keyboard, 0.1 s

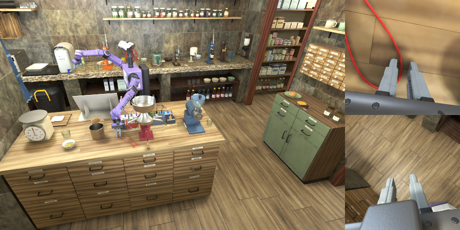R -1151 775 2294, -48 84 25, 45 -1 89, 27. L -480 1112 1421, 7 94 -34, -98 0 -21, 21. Base. Camera 1128, 1 53 85, 100 -1 0

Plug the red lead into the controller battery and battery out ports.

L> x15
